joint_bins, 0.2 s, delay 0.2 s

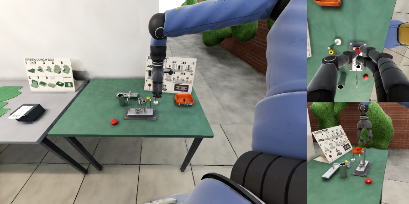R joints 126 46 -118 121 -76 22 4, 637 -252 183, -4 2 -100, -93 37 5, 0, tips 0 -13 176, 15 13 179, -15 7 176. Torso joints 606. Camera 134 -37 609, 69 -26 -67, -36 -93 0

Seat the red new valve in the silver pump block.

122 114 132 121 133 128 137 0 128 125 129 128 130 128 128 130 129 128
